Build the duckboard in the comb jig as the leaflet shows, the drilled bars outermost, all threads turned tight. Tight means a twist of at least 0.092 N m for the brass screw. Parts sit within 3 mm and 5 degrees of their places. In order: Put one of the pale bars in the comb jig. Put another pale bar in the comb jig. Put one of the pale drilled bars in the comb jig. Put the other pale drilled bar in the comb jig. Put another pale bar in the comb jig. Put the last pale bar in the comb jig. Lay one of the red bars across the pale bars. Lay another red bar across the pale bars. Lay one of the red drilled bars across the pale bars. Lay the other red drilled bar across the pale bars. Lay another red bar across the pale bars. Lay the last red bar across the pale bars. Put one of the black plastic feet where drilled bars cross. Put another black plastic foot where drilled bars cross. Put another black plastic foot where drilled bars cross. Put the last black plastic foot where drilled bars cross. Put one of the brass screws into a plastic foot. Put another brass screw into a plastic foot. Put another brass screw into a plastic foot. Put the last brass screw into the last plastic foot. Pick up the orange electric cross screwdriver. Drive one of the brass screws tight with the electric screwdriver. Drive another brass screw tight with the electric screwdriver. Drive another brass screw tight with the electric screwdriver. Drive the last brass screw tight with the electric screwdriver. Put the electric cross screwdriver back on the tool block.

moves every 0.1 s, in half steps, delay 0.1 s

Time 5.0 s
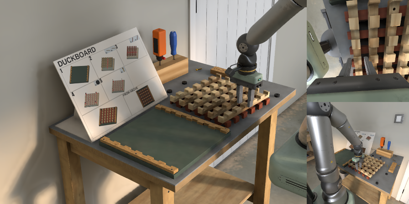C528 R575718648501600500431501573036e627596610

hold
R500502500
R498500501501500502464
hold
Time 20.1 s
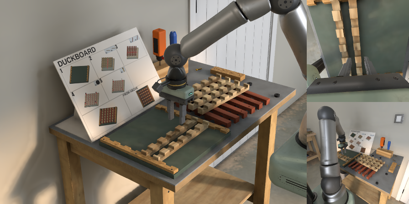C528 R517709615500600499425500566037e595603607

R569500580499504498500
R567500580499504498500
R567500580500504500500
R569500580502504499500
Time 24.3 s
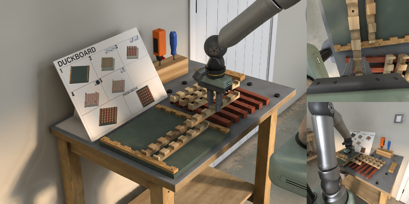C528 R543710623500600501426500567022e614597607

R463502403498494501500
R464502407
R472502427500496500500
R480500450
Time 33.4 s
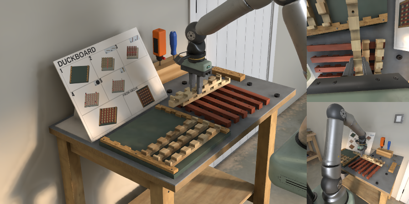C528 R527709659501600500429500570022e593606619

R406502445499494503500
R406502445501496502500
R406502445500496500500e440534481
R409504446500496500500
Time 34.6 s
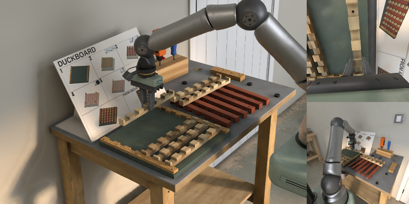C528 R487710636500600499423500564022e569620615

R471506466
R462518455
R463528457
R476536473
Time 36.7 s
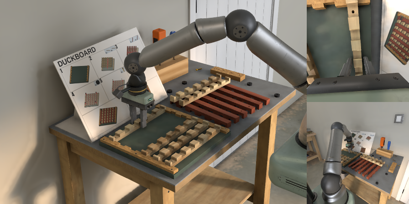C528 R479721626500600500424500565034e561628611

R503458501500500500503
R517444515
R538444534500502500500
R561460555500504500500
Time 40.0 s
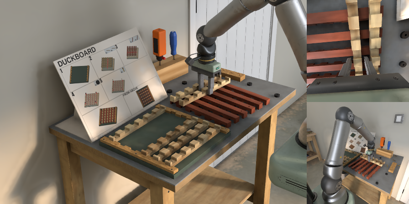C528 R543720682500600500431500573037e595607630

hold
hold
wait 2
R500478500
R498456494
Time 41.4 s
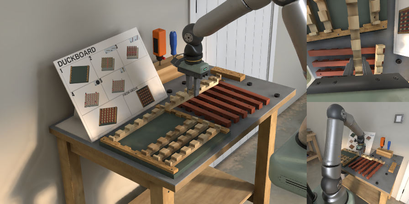C528 R525710651500600500427500569022e595604618

R444502411500494500500
R443502409
R447502412500496500500
R451500416498494501500
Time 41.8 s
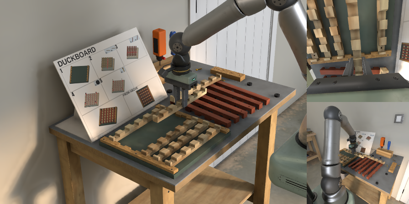C528 R514710634500600500425500567022e588607612

R460500434
R471500456
R486500477500498500500
R495500493
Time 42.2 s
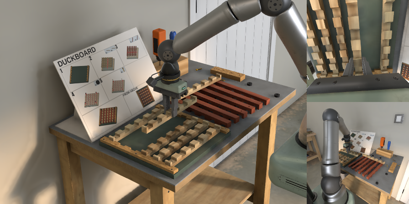C528 R506710621500600500424500565022e585609609

hold
hold
R487502484
R471506466
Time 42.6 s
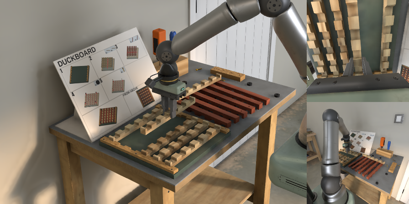C528 R505711619500600500423500564022e584609609

R462518455
R463528457
R475536471501502502500
R490538491
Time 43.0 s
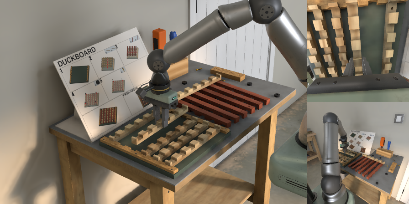C528 R497716611500600500424500565022e577614606

R499534498
R500524500
R500514500
hold
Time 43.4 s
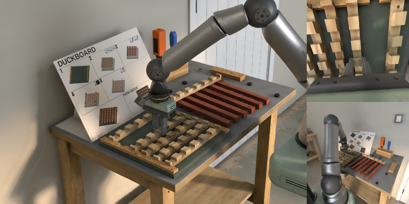C528 R497721610500600500424500565022e574615606

hold
R500500500
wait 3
R500500500500500500512
R500502500
hold
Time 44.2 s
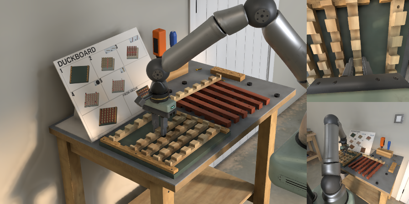C528 R497722610500600500424500565034e574615606

hold
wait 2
R500492500
R500472500
R505454507500500500503
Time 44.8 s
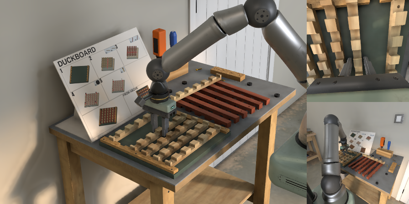C528 R497720610500600500424500565034e576615606

R513442527
R522446549500502500500
R534470573500504500500
R539492586500504500500
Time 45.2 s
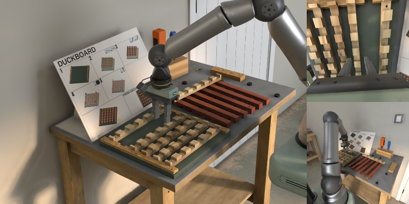C528 R502709621499600500425499566037e583610610

R542500593
R544502592500504500500
R543500590
R543500590499504498500
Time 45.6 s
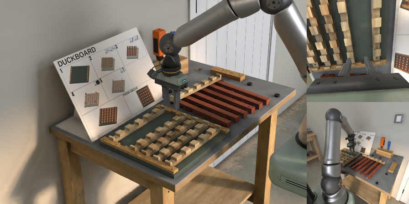C528 R510709638499600500426499568037e588607617

R543500590
R544500592502504499500
R544500592502504499500
R543500590500504500500e505502524
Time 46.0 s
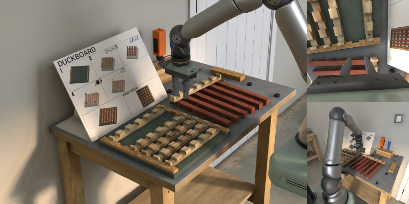C528 R520709659500600500428500570037e591607623

R542500593500504500500
R541500591
R543502588500504500500
R538502577
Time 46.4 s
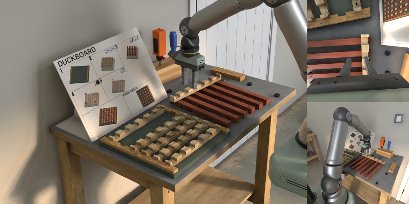C528 R531709681500600499430500572037e592608630

R529506560
R517506536502502499500
R507502517
hold
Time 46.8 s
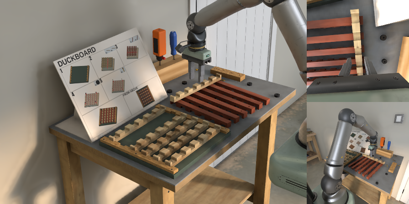C528 R535710690500600500431500573037e592609634

hold
R499514498
R500528500
R501536502
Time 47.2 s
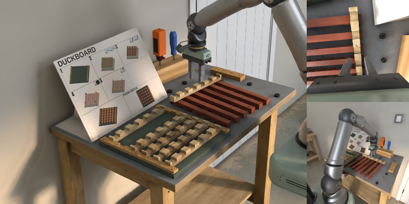C528 R535712690500600500431500573037e591610635

R501536502
R500530500
R502520499
R502510499
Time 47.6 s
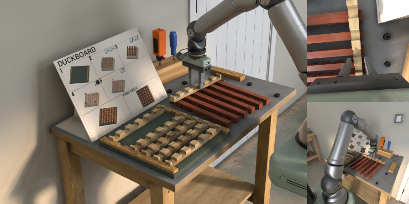C528 R535719691500600500431500573037e589612636

hold
hold
R500498500500500500464
hold
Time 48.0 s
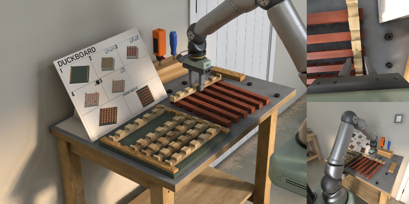C528 R535720690500600500431500573037e589612636

hold
hold
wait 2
R500478500
R496458495
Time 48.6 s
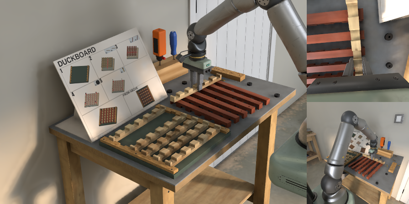C528 R535718690500600500431500573022e590611636

R480458467500498500500
R461472436500496500500
R449486417500496500500
R444498411499496498500
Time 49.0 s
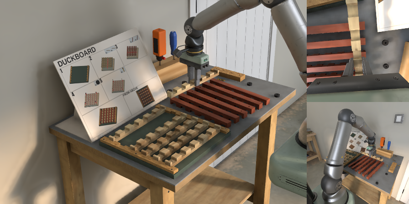C528 R529711681500600500430499572022e591609630

R443502409499494498500
R443502409500494500500e479502463
R444502411498496501500
R444502411498496501500
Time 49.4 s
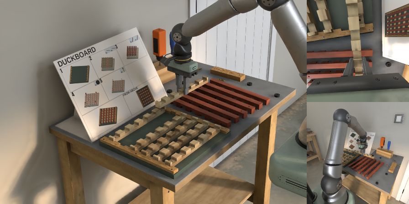C528 R515712658500600500427500569022e586609623

R446502410500496500500
R444502411500494500500
R445502412
R449502417499496503500
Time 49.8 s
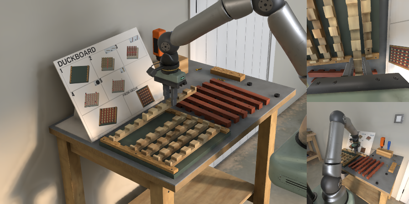C528 R505712641501600500425500566022e580612616

R459500432501496502500
R473500455500498500500
R485500478
R495500493
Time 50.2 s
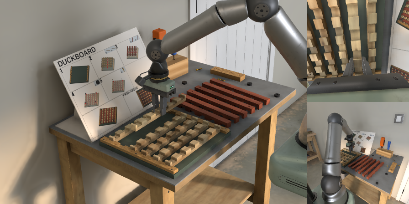C528 R497712628500600500424500565022e576614613

hold
hold
R488500487
R473504472
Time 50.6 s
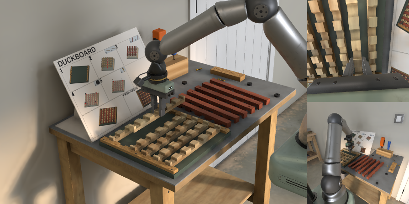C528 R496712628500600500424500565022e576615613

R463514457
R460522456
R475530469
R490532487e482516488
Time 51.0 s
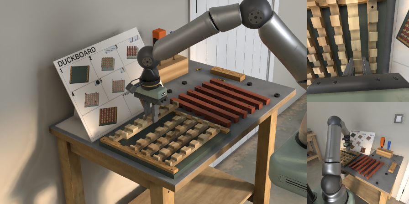C528 R488717618500600500424500565022e569620610

R498528496
R500522500
R500512500
R500504500
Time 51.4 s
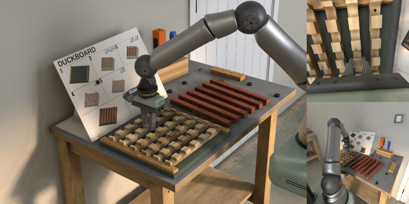C528 R488721618500600500424500565022e568621609

hold
hold
R500500500
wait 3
R500500500500500500512
R500502500
hold
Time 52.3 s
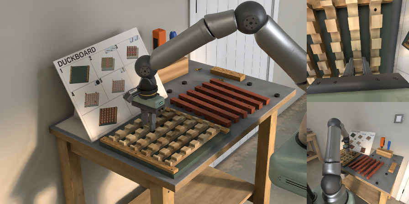C528 R488722618500600500424500565034e568621609

hold
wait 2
R500490500
R500472500
R508458503500508500503
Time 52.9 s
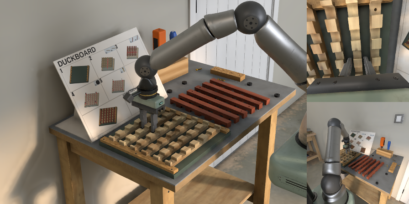C528 R488719618500600500424500565034e569620609

R529456512500524500500
R548464517500540500500
R558480522500550500500
R558496522499552498500
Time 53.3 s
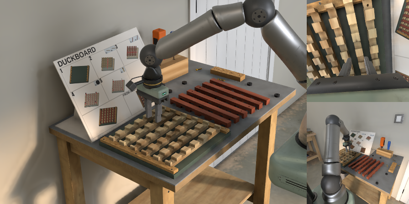C528 R497711621499600500444500583037e578613608

R561500523499554498500
R562500524500554500500
R561500523500552500500
R561500523499552498500
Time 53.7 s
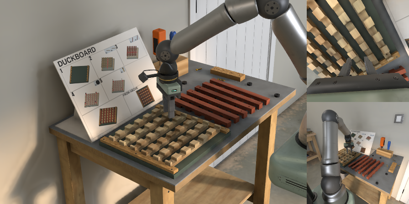C528 R511711627499600500482500598037e587607607

R561500523499554498500
R561500523500554500500
R561500523500552500500
R561500523499552498500
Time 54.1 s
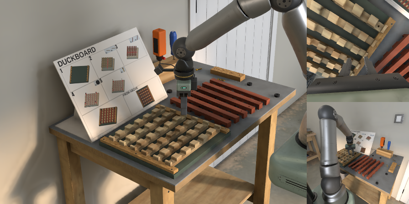C528 R522712631499600500518500598037e596603607

R561500523499552498500
R561500523502552499500
R559502523502552499500
R551510520499546498500
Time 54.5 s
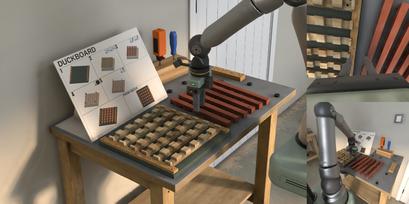C528 R536712636500600500556500583037e605600608

R538518515500534500500
R523520508500520500500
R508512503
R501504502
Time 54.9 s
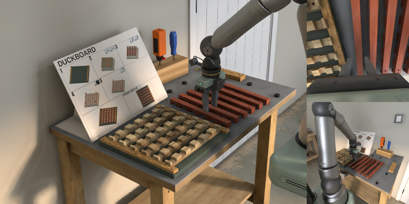C528 R543715639500600500573500569037e606599608

hold
hold
R489502511
R478504524
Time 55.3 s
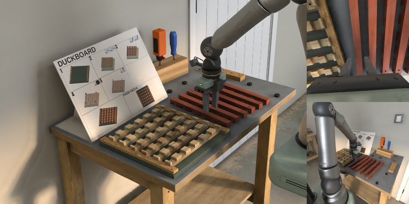C528 R542715640500600500573500569037e605600608

R465510540e451516503
R457516548
R467530535
R486538519
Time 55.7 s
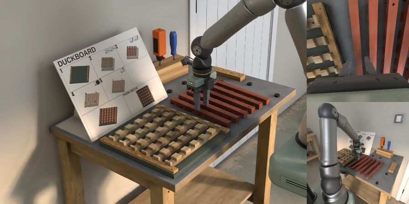C528 R535719648500600499573500569037e594604610

R496534506
R500524500
R500510500
R500502500
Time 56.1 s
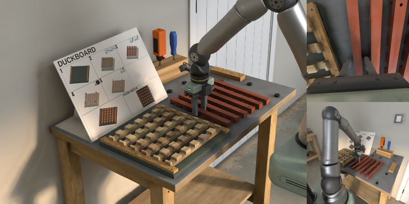C528 R534725649500600500573500569037e590606611

hold
R500500500500500500464
R500500500
hold
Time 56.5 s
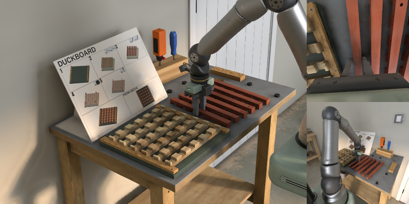C528 R534725649500600500573500569022e590606611

hold
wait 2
R500478500
R497452497
R486436482
